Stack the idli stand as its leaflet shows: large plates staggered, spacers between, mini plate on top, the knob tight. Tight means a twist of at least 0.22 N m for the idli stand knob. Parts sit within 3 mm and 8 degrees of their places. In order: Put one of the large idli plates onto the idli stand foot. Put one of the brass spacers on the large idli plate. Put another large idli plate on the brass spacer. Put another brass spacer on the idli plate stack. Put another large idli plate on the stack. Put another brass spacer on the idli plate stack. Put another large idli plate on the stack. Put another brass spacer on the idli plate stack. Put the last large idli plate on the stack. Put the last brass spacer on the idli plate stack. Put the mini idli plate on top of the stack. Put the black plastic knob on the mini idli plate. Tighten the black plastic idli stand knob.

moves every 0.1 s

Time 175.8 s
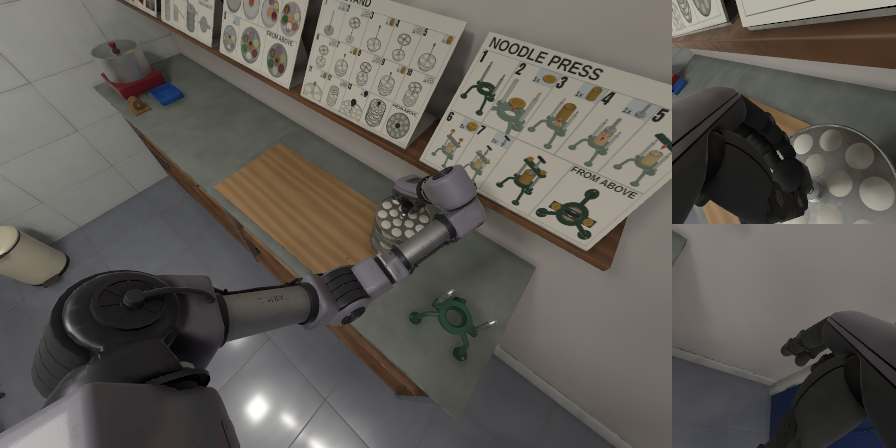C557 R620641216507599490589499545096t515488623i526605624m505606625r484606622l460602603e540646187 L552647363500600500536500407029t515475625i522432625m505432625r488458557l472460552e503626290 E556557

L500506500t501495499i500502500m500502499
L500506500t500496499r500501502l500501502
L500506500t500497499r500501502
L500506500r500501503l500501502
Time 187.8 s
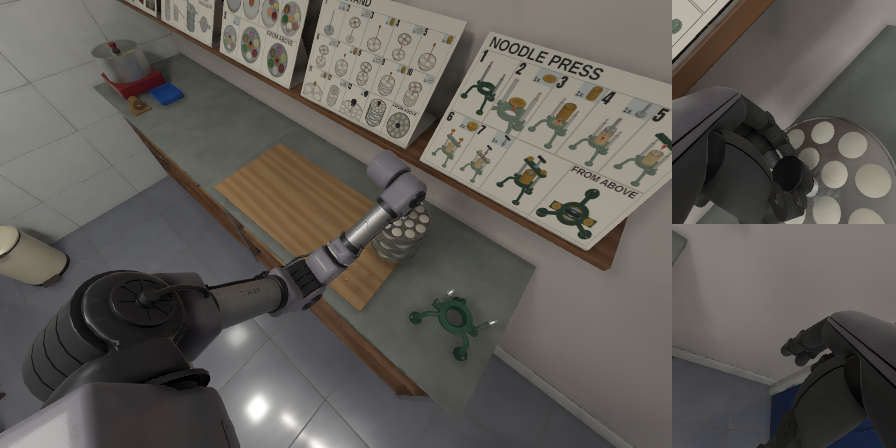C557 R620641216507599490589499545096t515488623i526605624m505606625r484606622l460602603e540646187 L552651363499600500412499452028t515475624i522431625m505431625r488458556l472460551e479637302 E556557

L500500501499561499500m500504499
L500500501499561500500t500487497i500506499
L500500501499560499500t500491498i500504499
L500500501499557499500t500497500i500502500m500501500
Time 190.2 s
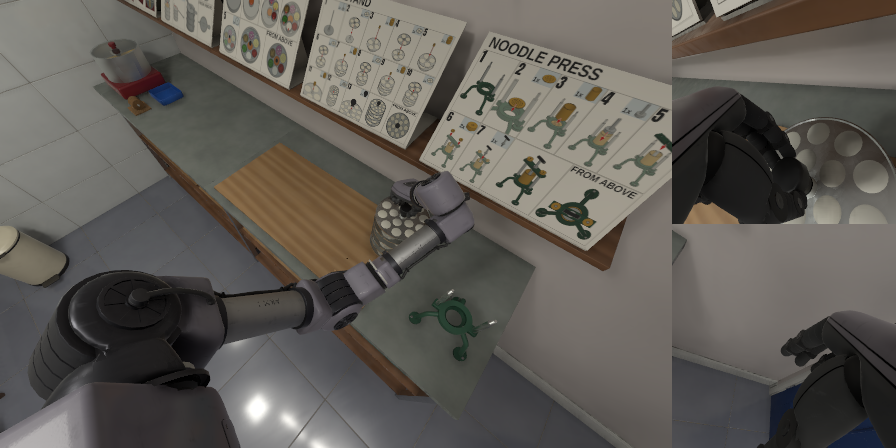C557 R620641216507599490589499545096t515488623i526605624m505606625r484606622l460602603e540646187 L552651363500600500521500402028t515475624i522432625m505431624r489460564l473462558e497632288 E556557

L499500500500556500500t501481495i499509498m500508498r500500497l500500498
L499500501500559500500t501482495l500500498
L499500501500561500500t501483495m500507498r500500497l500500498
L499500501500561500500t500484496i499508498l500500498
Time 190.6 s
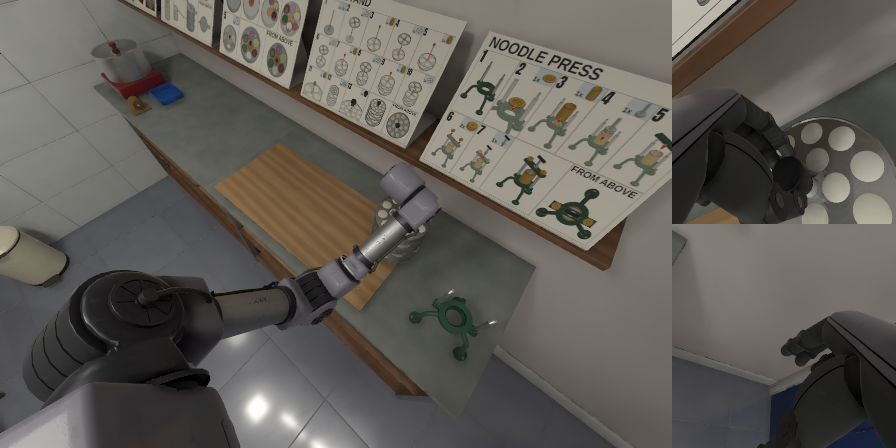C557 R620641216507599490589499545096t515488623i526605624m505606625r484606622l460602603e540646187 L552651363499600500438499422027t516474624i522432625m505432624r489460560l473462555e485638294 E556557

L499500501500561499500t500485497i500507499m500506499r500499497l500499498
L499500501499559499500t500486497m500505499l500499498
L499500501499559499500t499487497i500506499r500499498l500499498
L499501501499559500500t499490498i500504499m500503499r500499499
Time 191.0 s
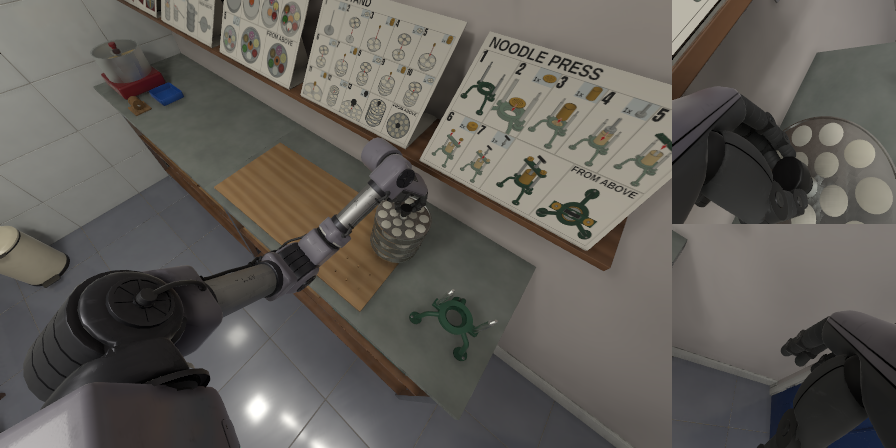C557 R620641216507599490589499545096t515488623i526605624m505606625r484606622l460602603e540646187 L552651363499600501400499494028t515474624i522432625m505432625r488458557l473461552e476633310 E556557

L499500502499559500500t499494498i500503499m500502499
L500500502499555500500t500498500i500501500m500501500
L500500501499548499500t500501500i500501500m500501500r500501501l500500501
L500500500499529499500i500501500m500499500
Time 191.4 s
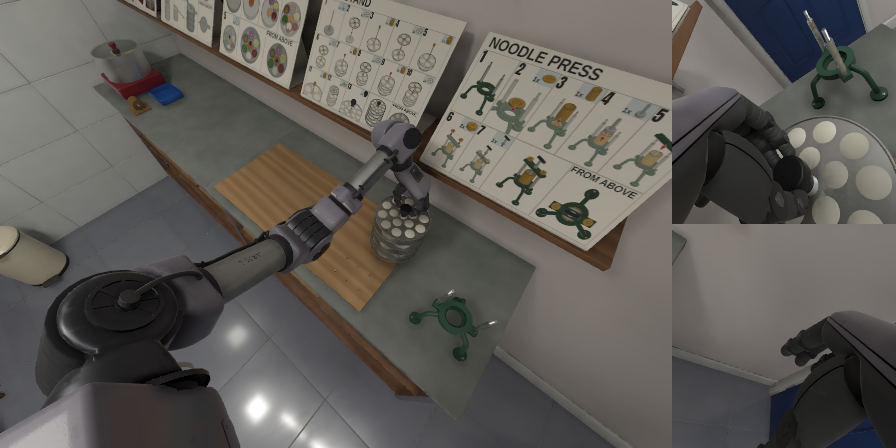C557 R620641216507599490589499545096t515488623i526605624m505606625r484606622l460602603e540646187 L552651363500600501419499558029t516475624i523430625m505431625r488458556l473461552e486617320 E556557

Lt500501500i500500499
Lt500501500i500499500m500498500
Lt500503500i500497500m500497500
L500500500500497500500i500497500m500497500
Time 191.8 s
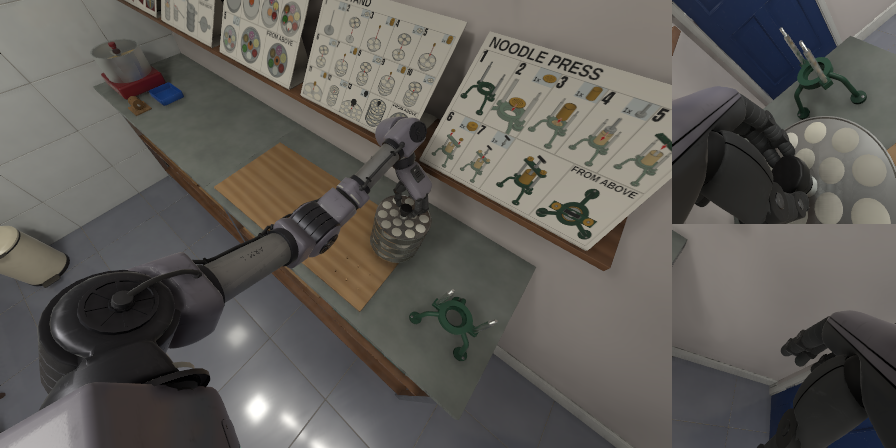C557 R620641216507599490589499545096t515488623i526605624m505606625r484606622l460602603e540646187 L552651363500600500430500572033t516477624i523428625m505429625r488459557l473461553e488614321 E556557

L500500500500482501500i500498500r500500501
L500500500500464501500r500501504l500501503
L499501499500450500500t499501500r500501506l500501505
L499501498500444499500r500501506l500501505
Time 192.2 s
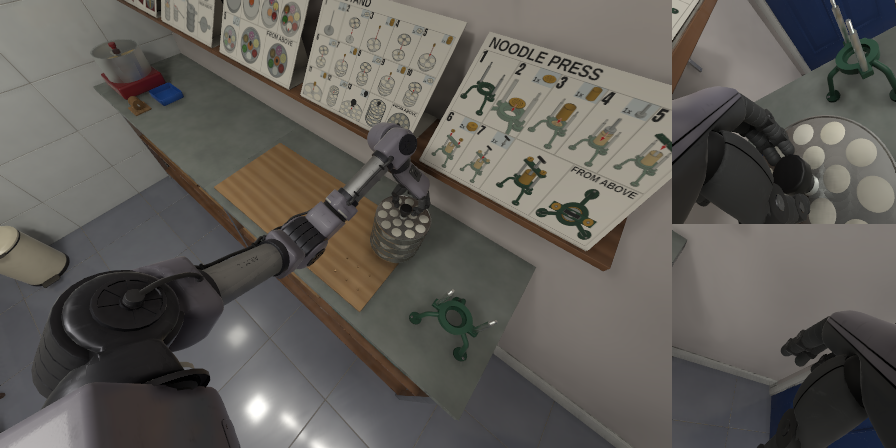C557 R620641216507599490589499545096t515488623i526605624m505606625r484606622l460602603e540646187 L552651363499600500410499545037t516479624i523426625m505427625r489460560l473462554e479625317 E556557

L501500498500442499500r500500504
L501500499500440500500l500500502
L501500499500440500500r500500501
L501501500500442500500r500500501
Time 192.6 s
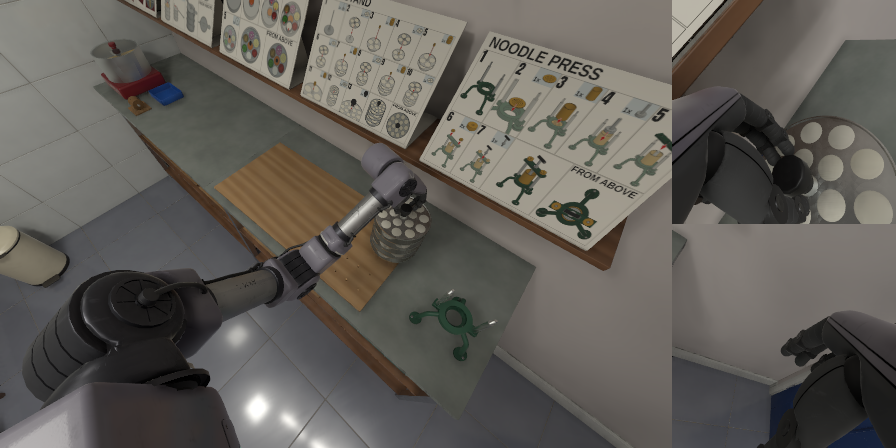C557 R620641216507599489589499545096t515488623i526605624m505606625r484606622l460602603e540646187 L551651363500600499411500455038t515480624i523426625m505427625r489460565l473462559e478637303 E556557

L501500500501441500500
L501500500501441501500
L501500499500441502500
L502500500500442502500t500499500i500501500m500501500
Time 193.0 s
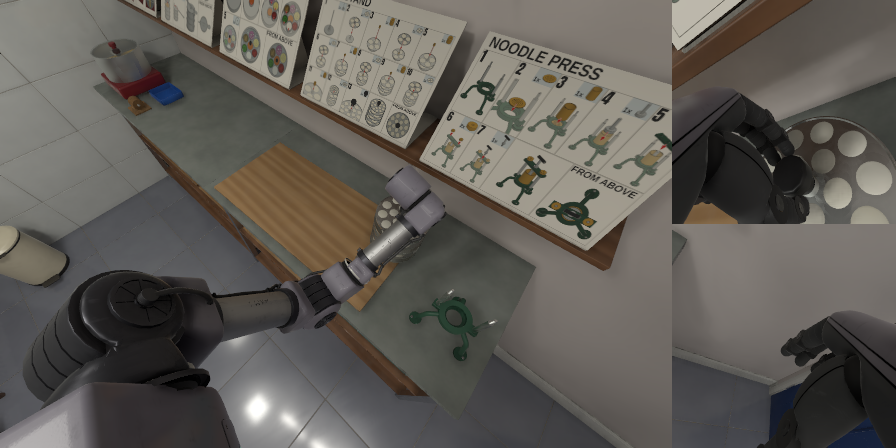C557 R620641216507599489589499545096t515488623i526605624m505606625r484606622l460602603e540646187 L551651363501600500463500407038t515480624i523426625m505427625r489460566l473462559e490637290 E556557

L502500500500445501500t500495500i500504500m500504500
L502500500501454501500i500504500
L500500500500471502500t500499500i500500501m500499500
L500500500500491501500t501493498i500502499m500502499r500500499l500500499
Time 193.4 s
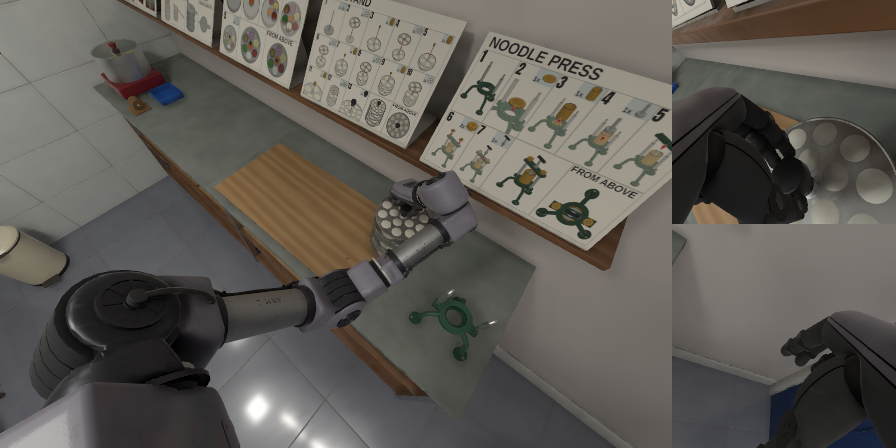C557 R620641216507599489589499545096t515488623i526605624m505606625r484606622l460602603e540646187 L552651363501600500533500405032t514477624i523430625m505430625r489460566l473462559e501628289 E556557

L500500500500517501500t502484496i500506498m500506498r500500497l500500497
L500501500500536500500t503477493i499510497m500510497
L499500500500550500500t502478493i499509498r500500497l500500498
L499500501500557500500t502478493i499511498m500510497r500500497l500500498
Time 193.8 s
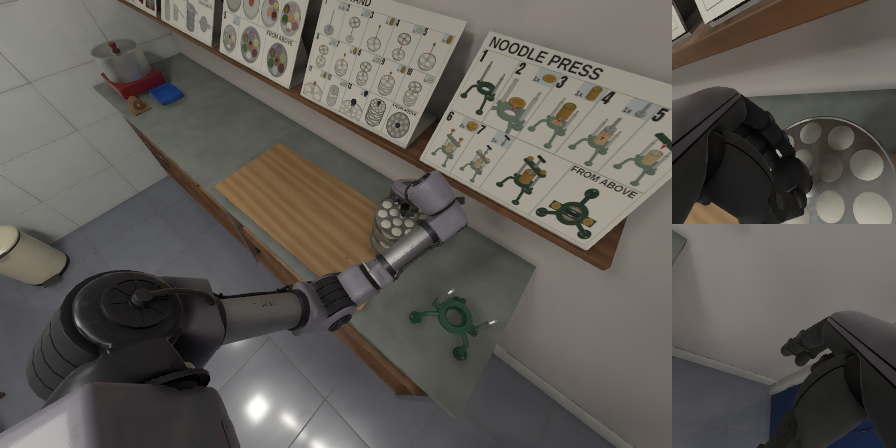C557 R620641216507599489589499545096t515488623i526605624m505606625r484606622l460602603e540646187 L552651363500600500505500400027t515474623i522431624m505432624r489460563l473462556e495634288 E556557

L499500501500560500500t501479494i499510498m500509497l500500498
L499500501500560500500t501480495r500500497l500500498
L499500501500561500500t501482495i499508498m500507498l500499498
L499500501500561499500t500485497i500506499m500505499r500499497l500499498
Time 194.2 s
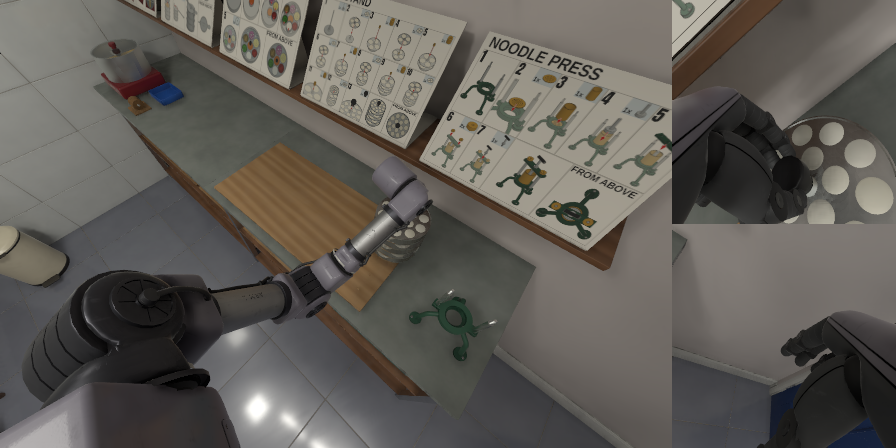C557 R620641216507599490589499545096t515488623i526605624m505606625r484606622l460602603e540646187 L552651363499600500423499436027t515474624i522431625m505432624r489460559l473462554e481638298 E556557

L499500501500560499500t500488497i500505499m500504499l500499498
L499500501500561499500t500489497r500499498
L499500501499561500500t499492498i500504499m500503499r500499499l500499499
L500500501499560500500t499494499i500503500
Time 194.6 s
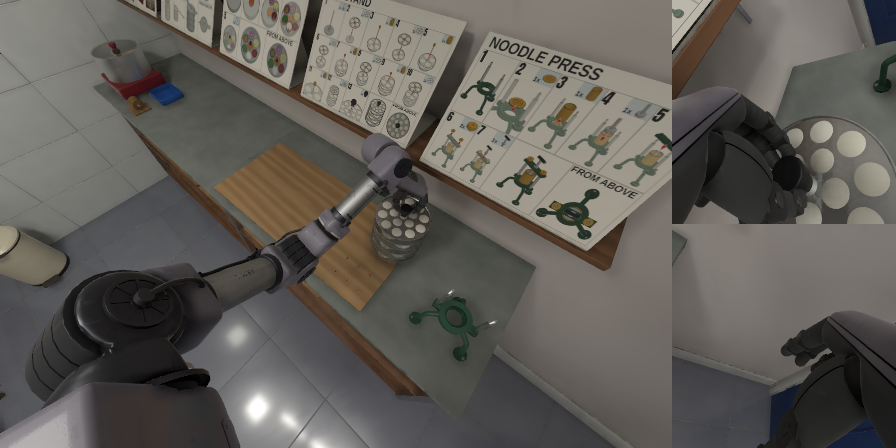C557 R620641216507599490589499545096t515488623i526605624m505606625r484606622l460602603e540646187 L552651363499600501400499504028t515474624i522431625m505431625r488459557l473461552e477630314 E556557

L500500501499556499500t500498500i500501500m500501500
L500500501499546499500t501500500i500501500m500500501r500501501l500501501
L500500500500511499500t500501500i500499500m500499500
L499500499500476500500
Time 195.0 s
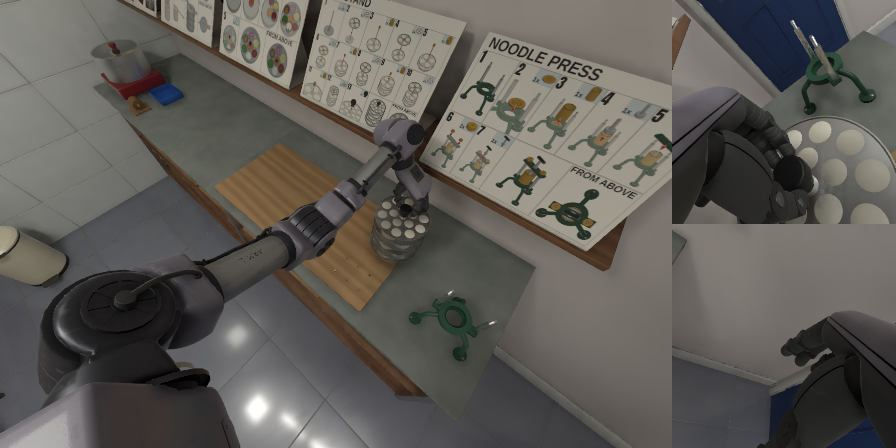C557 R620641216507599490589499545096t515488623i526605624m505606625r484606622l460602603e540646187 L552651363500600500425500566030t516475624i523429625m505430625r488459557l473461552e485617320 E556557

L498502498500453500500t499500500i500499500m500498500
L500501499500444500500t500502500i500498500m500497500
L501500500500441499500i500498500m500498500
L501500499500441499500t500502500
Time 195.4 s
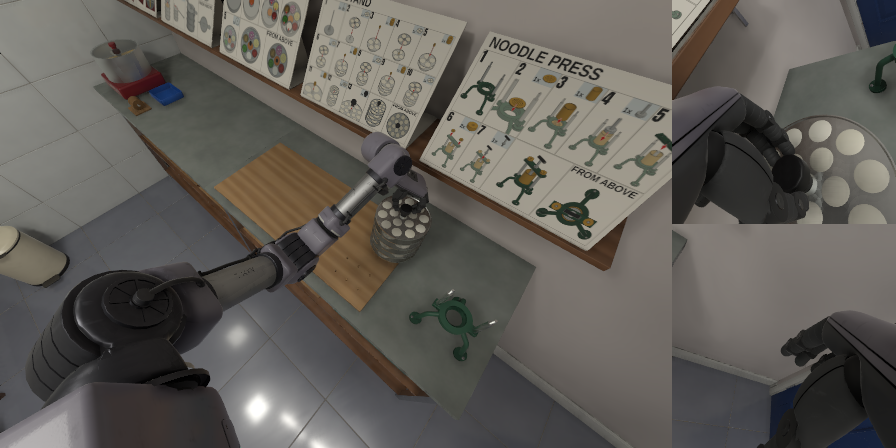C557 R620641216507599490589499545096t515488623i526605624m505606625r484606622l460602603e540646187 L551651363499600500400499507034t516477624i523427625m505428625r488459557l473461552e476633311 E556557

L501500499500440500500t500502500r500501504l500501503
L501500499500441500500t500502500r500501506l500501505
L502499500501440500500r500501506l500501505
L501500499501441501500r500500504l500500504
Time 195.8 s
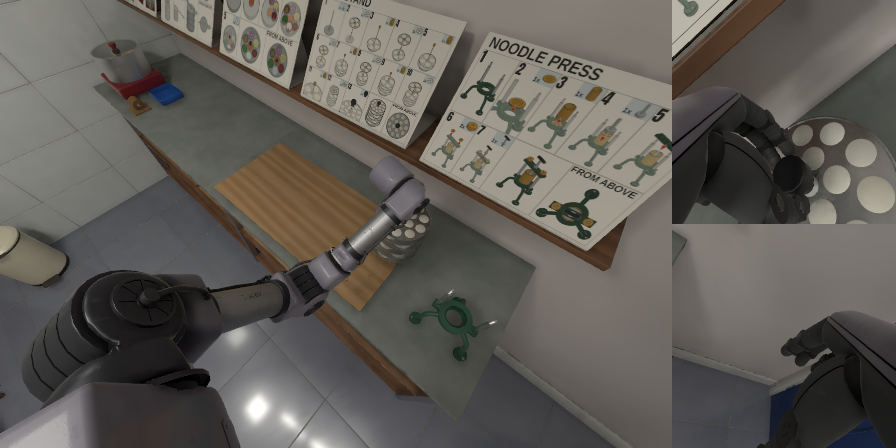C557 R620641216507599489589499545096t515488623i526605624m505606625r484606622l460602603e540646187 L551651363501600499437500423037t516479624i523426626m505427625r489460563l473463557e483639295 E556557

L501500500500441502500r500500503
L502500500500441501500t499499500i500502500m500501500
L502500500501445501500t499496500i500505500m500504500
L501500500501454502500m500504500
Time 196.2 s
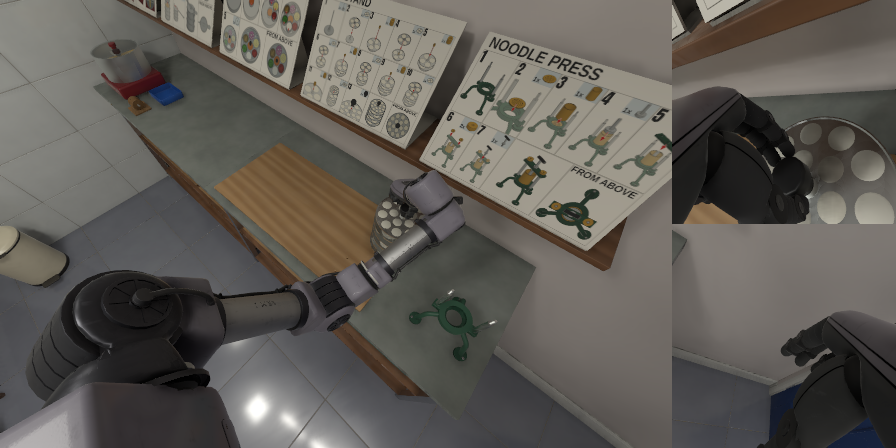C557 R620641216507599489589499545096t515488623i526605624m505606625r484606622l460602603e540646187 L552651363501600500513499401035t515478624i523428626m505428625r489460566l473462559e497632288 E556557

L500499500500472502500t500496500i500502500m500501500
L501499500500489501500t502488497i500505498m500504498r500499498l500500498
Lt503481495i499508498m500507498r500500497
Lt502483496m500506498r500500497l500500497
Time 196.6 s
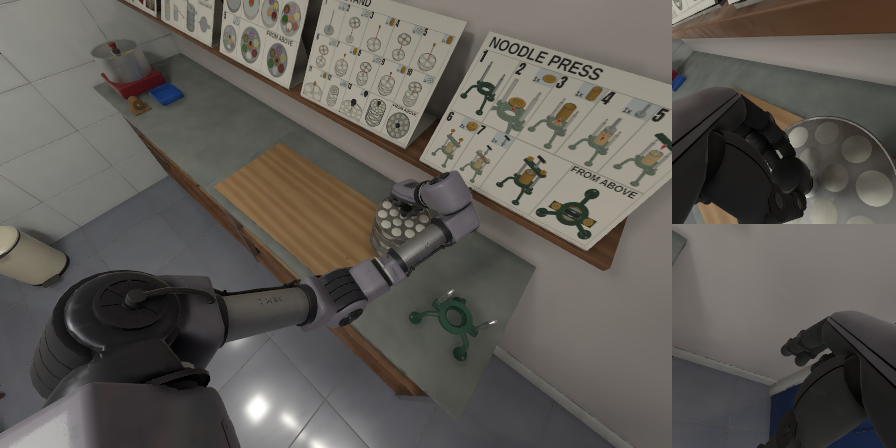C557 R620641216507599489589499545096t515488623i526605624m505606625r484606622l460602603e540646187 L552651363500600500537500407028t514475624i522431625m505432624r489460564l473462558e501627289 E556557

L500499501500503500500t502483496i499509498m500507498r500500497
L500500501500518500500t502484496m500506498r500500497l500500498
L500500501500536500500t502486497i499508499m500505499r500500497l500500498
L499500500500551500500t502488497i500506499m500504499r500500497l500500498
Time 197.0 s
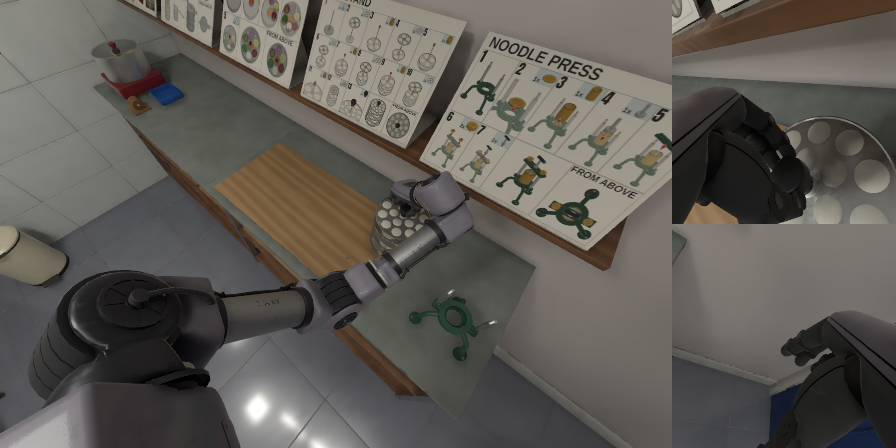C557 R620641216507599490589499545096t515488623i526605624m505606625r484606622l460602603e540646187 L552651363500600500514500401028t514475624i522432625m505432624r489460560l473462555e498631288 E556557

L499500500500556499500t502489498i500505499m500503500r500499497l500499498
L499500500500559499500t501492498i500504499m500502500l500499498
L500500500500560500500t500493499i500503499m500501500r500499498l500499498
L500500500500561500500t499495499i500503499m500500499r500499499l500499499
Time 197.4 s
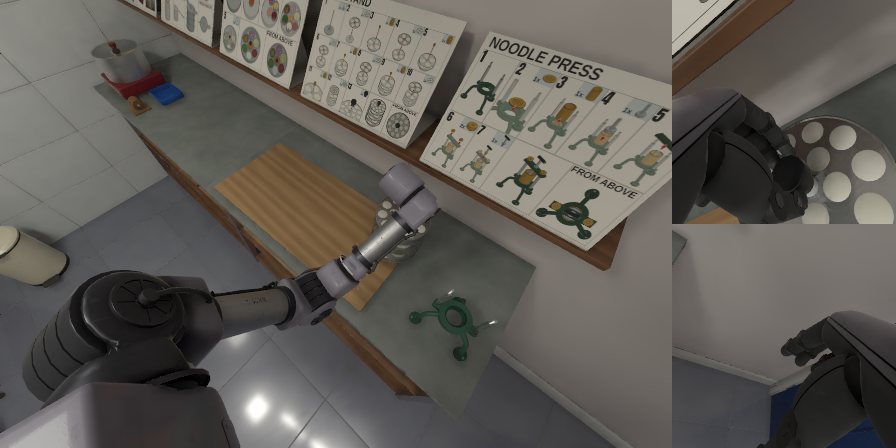C557 R620641216507599490589499545096t515488623i526605624m505606625r484606622l460602603e540646187 L552651363499600500438500421028t515475624i522431625m505432625r488459557l473461552e484638294 E556557

L500500500499560500500t499496499r500499500
L499500500499560499500t499495499r500499501
L499500501499561499500t500492498i500505499m500503499
L499500501499560499500t500488497i500507498m500504499
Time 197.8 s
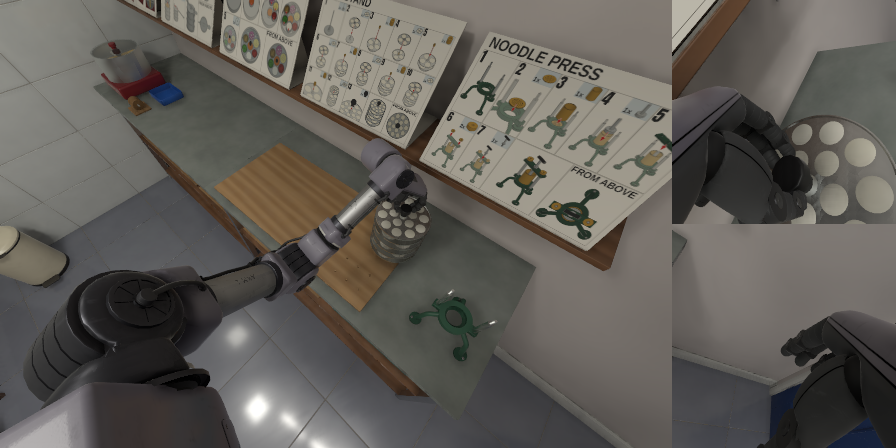C557 R620641216507599490589499545096t515488623i526605624m505606625r484606622l460602603e540646187 L552651363499600501400499494029t515475624i523430625m505431624r488458557l472461552e476633310 E556557

L500500501499559500500t500491498i500506499r500500499
L500500501499554500500t500498500i500502500m500501500
L500500500499544499500t500501500i500499500m500499500r500501500
L499500500499512499500t500502500r500500501
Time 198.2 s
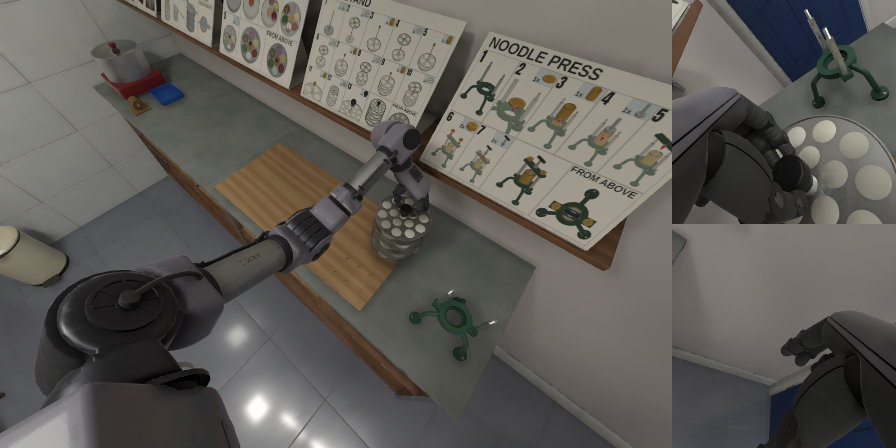C557 R620641216507599490589499545096t515488623i526605624m505606625r484606622l460602603e540646187 L552651363500600500422500563030t515475624i523429625m505431624r488458557l472461552e485618320 E556557

L499500499500476500500i500499500m500498500
L498502498500453501500t500501500i500499500
L500501498500445500500t500502500i500498500m500497500
L501500499500440499500
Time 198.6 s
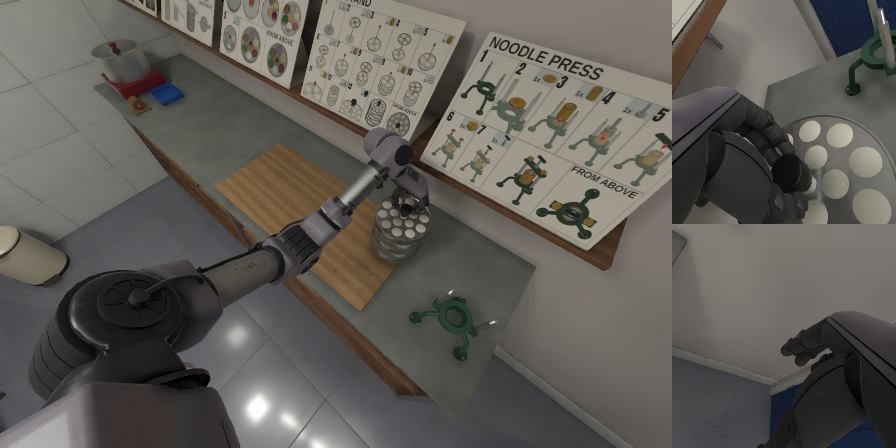C557 R620641216507599490589499545096t515488623i526605624m505606625r484606622l460602603e540646187 L551651363499600500401499516034t515477624i523427625m505428624r488458558l472461552e477629314 E556557

L501499499500441499500t500502500m500499500l500500501
L501500499500440500500t500502500r500501504l500501504
L501500500500441500500m500500501r500502506l500502505
L502500500500440500500r500502506l500501504
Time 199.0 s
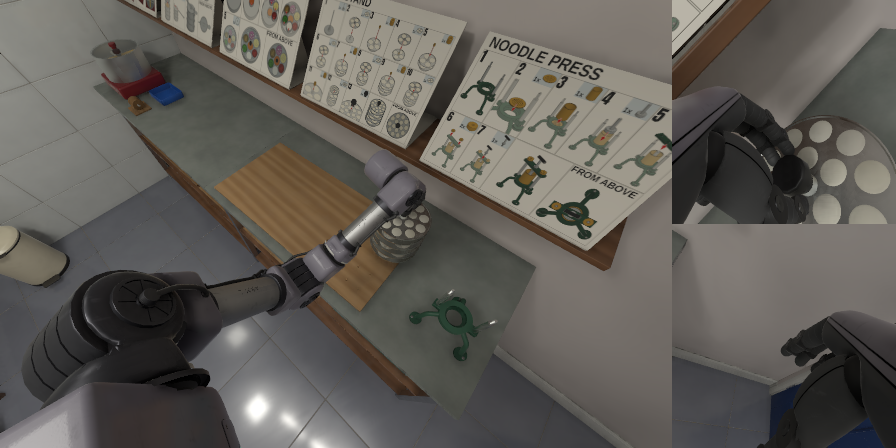C557 R620641216507599489589499545096t515488623i526605624m505606625r484606622l460602603e540646187 L552651363500600499422500438037t515479624i523426625m505427625r489459561l473462556e480638299 E556557

L501501499500441501500r500501504l500501503
L502500499500441502500m500499500l500500502
L502500500501442502500t500499500i500501500m500502500r500500502l500500502
L502499500501445502500t500496500i500505500m500505500r500500501
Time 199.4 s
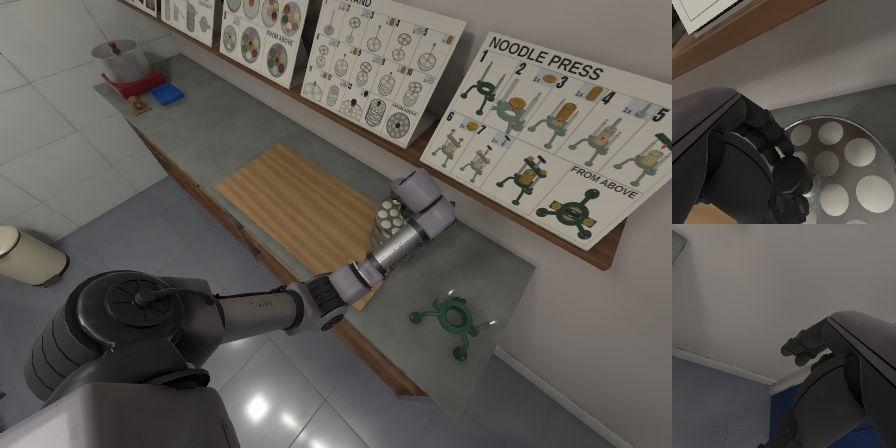C557 R620641216507599489589499545096t515488623i526605624m505606625r484606622l460602603e540646187 L552651363501600499483499401038t515479624i523426625m505427625r489460565l473462559e494634288 E556557

L501500500501453501500
L500499500501470501500t500498500i500501500m500501500
L500500500500492501500t501489498i500504499m500504498r500500498l500500499
L500500499499517501500t502479495i499508498m500509497r500500497l500500497
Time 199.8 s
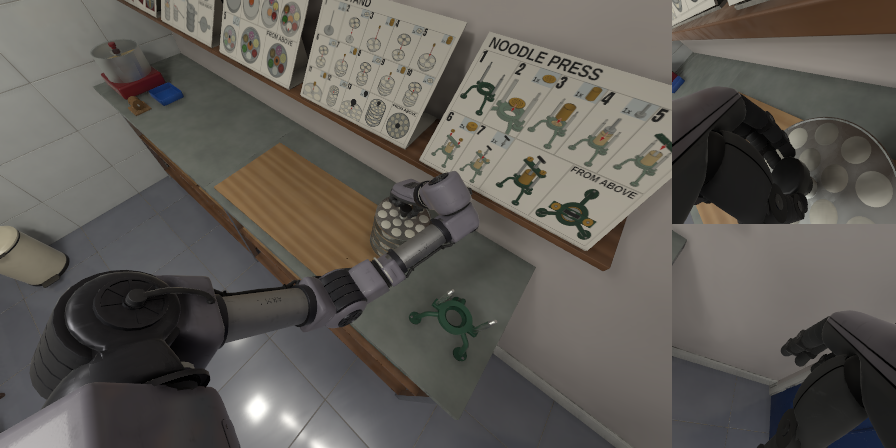C557 R620641216507599489589499545096t515488623i526605624m505606625r484606622l460602603e540646187 L552651363500600500536500407030t514476624i523430625m505431625r489460566l473462559e501628289 E556557

L500500500499537500500t502478494i499510498m500510497r500500497
L499500500500551500500i499510498m500510497r500500497l500500498
L499500500500556500500t502482495i499509498m500509497r500500497l500500498
L499500500500559500500t501486496i499507498m500507498r500500497l500500498
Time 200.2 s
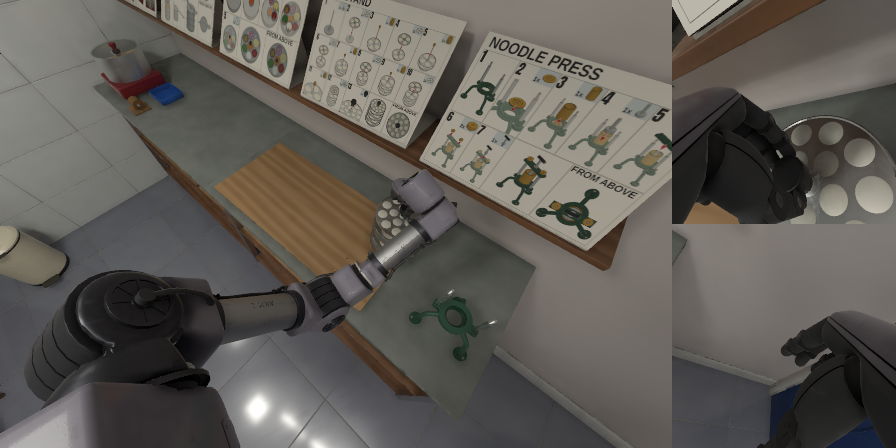C557 R620641216507599490589499545096t515488623i526605624m505606625r484606622l460602603e540646187 L552651363499600500474499403027t515474624i522431625m505432625r489460561l473462556e491636289 E556557

L500500500500560499500t501489498i500506499m500506499r500500497l500500498
L500500500500561499500t500491498i500505499m500505499r500499497l500499498
L500500500500560499500t500492498i500504499m500504499l500499498
L500501500499559500500t500493499i500503500m500503499r500499498l500499498
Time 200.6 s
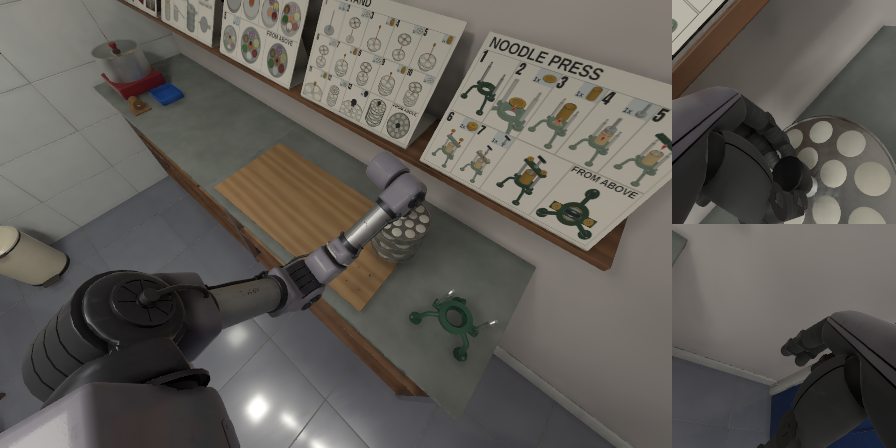C557 R620641216507599490589499545096t515488623i526605624m505606625r484606622l460602603e540646187 L552651363499600501411500454028t515475624i522431625m505432625r488459558l473461553e478638302 E556557

L499501501499560500500t499494499i500502500r500499499
L499500501498560500500t499495499m500502499r500499500l500499499
L499500501498559500500t499496499
L500500501499554499500t500499500i500501500m500501500
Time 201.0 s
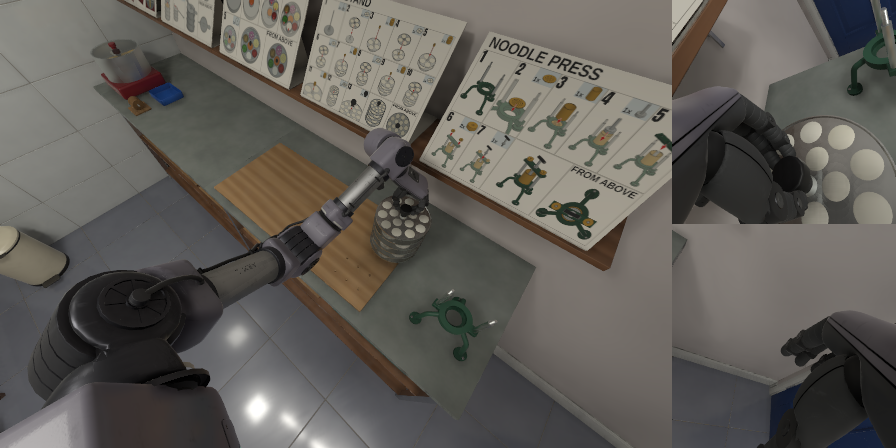C557 R620641216507599490589499545096t515488623i526605624m505606625r484606622l460602603e540646187 L552651363499600501406499535029t515475624i522431626m505432625r488458557l472460552e479626317 E556557

L500500500499547499500t500501500i500500499m500500501r500501500l500501501
L499500499499529500500i500499500m500499500
L499500499t500501500
L499501499500502500500t500501500i500499500m500499499
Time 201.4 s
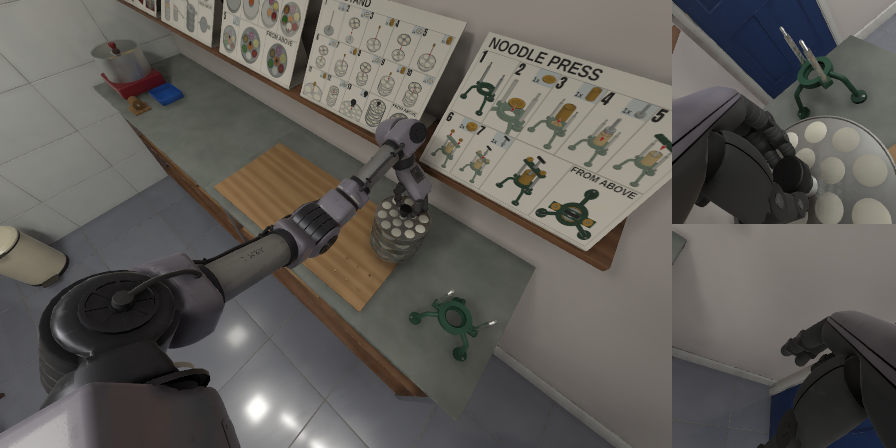C557 R620641216507599490589499545096t515488623i526605624m505606625r484606622l460602603e540646187 L552651363500600500430500572032t515477624i523429625m505431625r488459557l473461553e488614321 E556557

L500500500t500503500i500497500m500497500
Lt500503500m500496500
L500499501500497500500r500500501l500500501
L500500500500482501500r500501505l500501503
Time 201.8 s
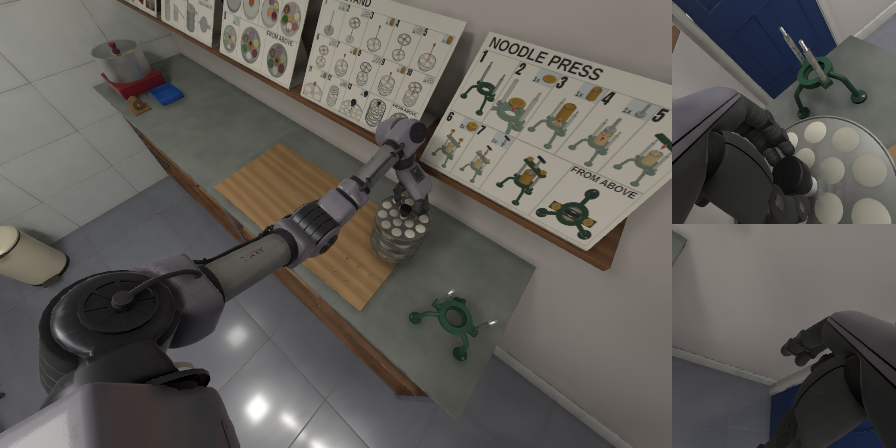C557 R620641216507599490589499545096t515488623i526605624m505606625r484606622l460602603e540646187 L552651363500600500430500572037t515479624i523427625m505427625r488459557l473461553e488614321 E556557

L499501500500464501500r500501506l500501505
L499502499500450500500r500501506l500501505
L499501498500443499500r500500504
L501500498500441499500
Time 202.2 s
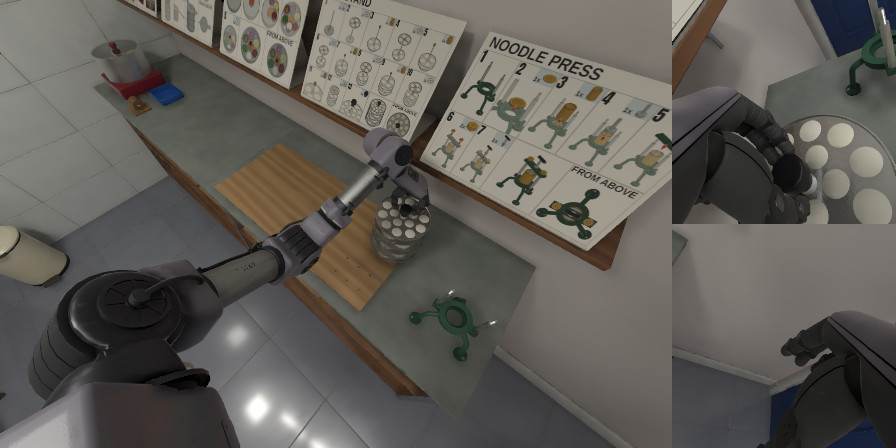C557 R620641216507599490589499545096t515488623i526605624m505606625r484606622l460602603e540646187 L551651363499600500401499516038t515480624i523426626m505426625r489460565l473463559e477630314 E556557

L501500499500441500500l500500501
L502500500500442500500r500500501
L501500500500440500500
L501500500500441500500
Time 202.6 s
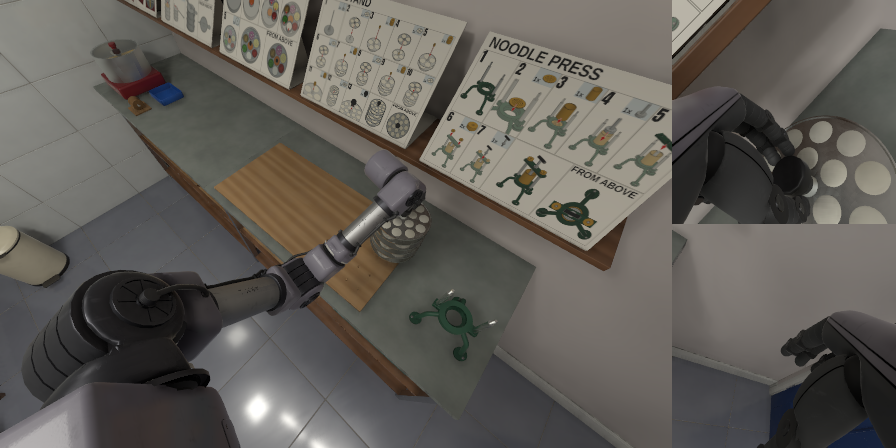C557 R620641216507599489589499545096t515488623i526605624m505606625r484606622l460602603e540646187 L552651363501600499422500438038t515480624i523426626m505426625r489460566l473463559e480638299 E556557

L501501499500441501500
L501501499501441502500
L502500499501441502500t500498500i500502500m500501500
L502500500500446502500t500495500i500505500m500505500
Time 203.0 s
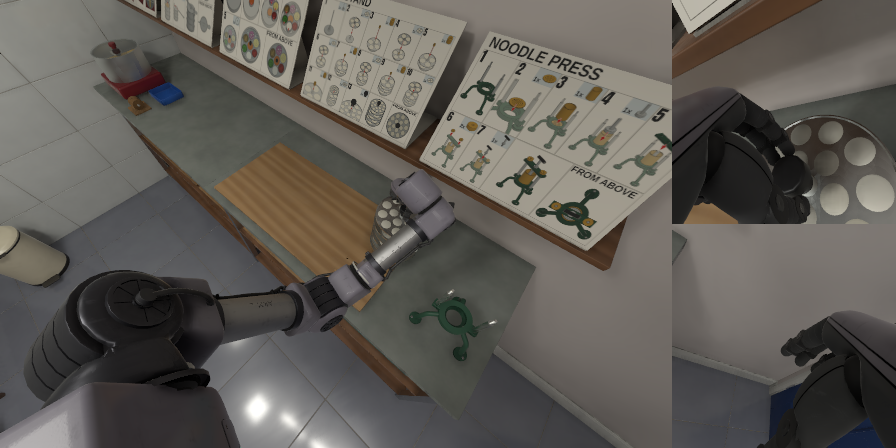C557 R620641216507599489589499545096t515488623i526605624m505606625r484606622l460602603e540646187 L552652363501600499493500400038t515480624i523427626m505426625r489460566l473463559e493635288 E556557

L501499501500452501500
L500499500501471501500i500502500m500501500
L501499500501492501500t501489498i500505499m500503499r500500498l500500498
L500501500500517501500t502482495i499508497m500506497r500500497
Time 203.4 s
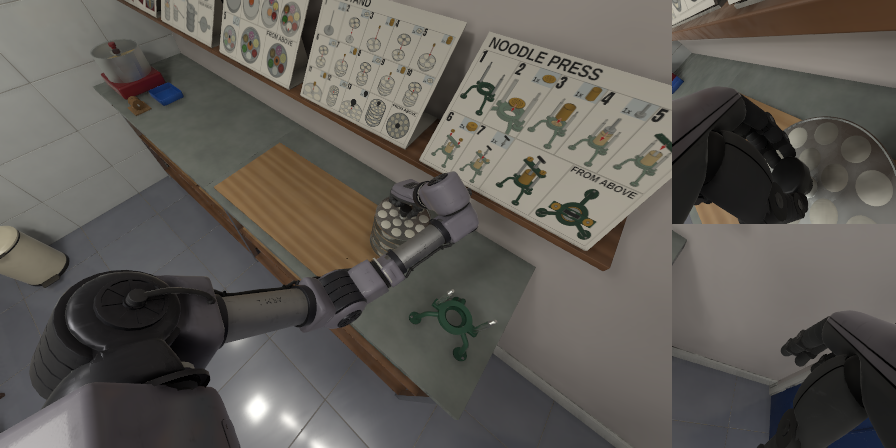C557 R620641216507599489589499545096t515488623i526605624m505606625r484606622l460602603e540646187 L552651363500600501535500406030t515476624i522431625m505430625r489460566l473463559e501628289 E556557

L500501500499536500500i499508498m500506498r500500497l500500497
L499500500500550500500t502485496i499508498m500506498r500500497
L499500500500556500500t501486497r500500497l500500498
L499500501500559500500r500500497l500500498
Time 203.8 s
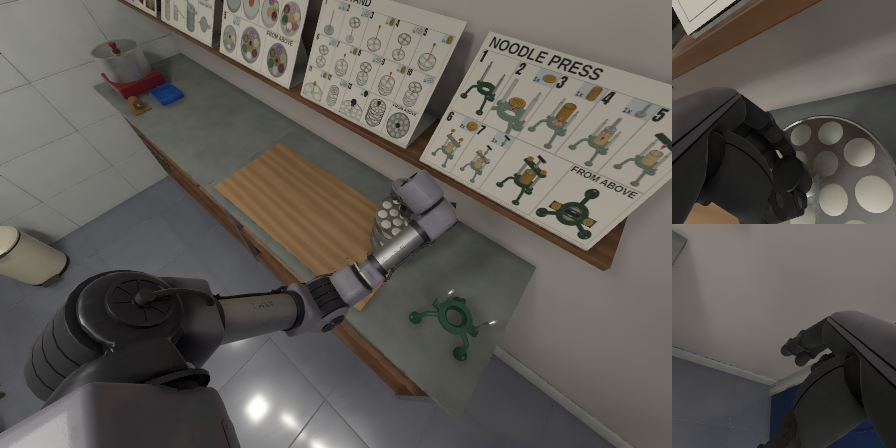C557 R620641216507599490589499545096t515488623i526605624m505606625r484606622l460602603e540646187 L552651363500600500474500403028t515474624i522431625m505432624r489460561l473463556e491636289 E556557

L500500501500559500500m500505499r500500497l500500498
L499500500500561500500t500487497r500499497l500499498
L499500500500560499500t500488497i500507499m500503499l500499498
L499500500499560499500t500489498i500506499m500503499r500499498l500499498
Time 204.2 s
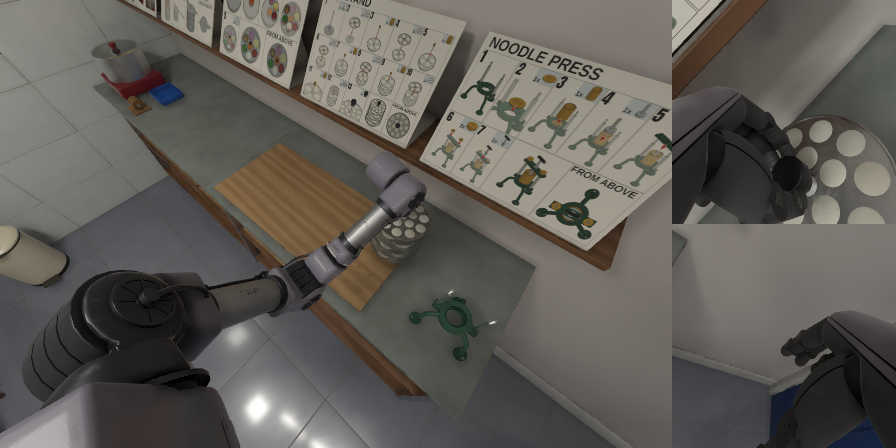C557 R620641216507599490589499545096t515488623i526605624m505606625r484606622l460602603e540646187 L552651363499600500411500454028t515475624i522431625m505432624r488459558l473462553e478638302 E556557

L499500501499560500500t500491498i500505499r500499498l500499498
L499500501499559500500t500492498
L499500501499558499500t500495499i500504500m500502500
L499500501499555499500t500498500i500501500m500501500r500500501
